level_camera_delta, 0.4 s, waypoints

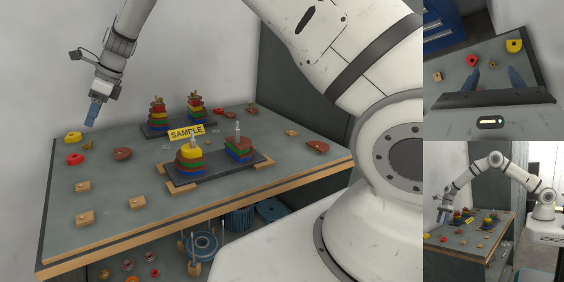R -341 265 665, -47 87 -12, -22 2 98, 64. Base. Camera 372, -1 46 89, 100 1 0

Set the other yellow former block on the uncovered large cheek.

R402559548501509501500
